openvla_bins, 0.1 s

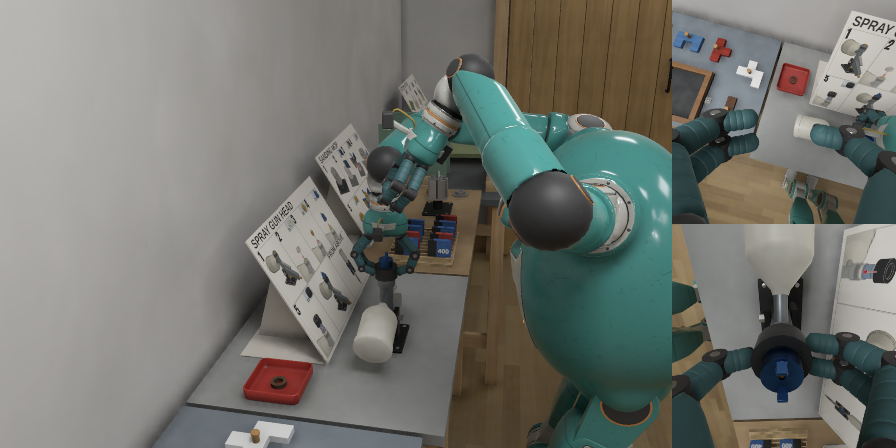R 101 102 1310, 3 93 38, -98 -5 21, 41, tips 0 -32 131, 12 25 131, -12 26 131. L 79 -37 1034, -53 78 34, 3 -38 92, 42, tips 0 31 129, 12 -29 130, -12 -29 130. Base. Camera 739, -5 -93 -37

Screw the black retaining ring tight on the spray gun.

128 123 126 128 128 128 94 128 127 128 128 129 128 128 129 128 128 128 128 128 128 128 85 128 128 128 128 128 128 128 128 128 128 128 128
